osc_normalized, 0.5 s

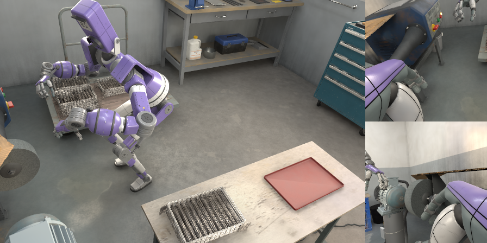R 429 -216 755, -7 79 -61, 78 43 46, 36, tips 15 21 124, 21 72 126, 4 72 125, -12 73 122. L 470 247 795, -21 -15 -97, -58 81 0, 87, tips 15 4 125, 21 -98 126, 4 -98 125, -12 -98 122. Base. Camera 756 1366 1738, -53 -60 -60, -79 60 10

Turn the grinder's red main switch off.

[0.000, 0.000, 0.000, 0.000, 0.000, 0.000, 0.25, 0.000, 0.000, 0.000, 0.000, 0.000, 0.000, 0.000, 0.000, 0.000, 0.000, 0.000, 0.000, 0.000, 0.000, 0.000, 0.000, 0.000, 0.000, -0.82, 0.000, 0.000, 0.000, 0.000, 0.000, 0.000, 0.000, 0.000, 0.000, 0.000, 0.000, 0.000, -0.028, -0.272, -0.149]
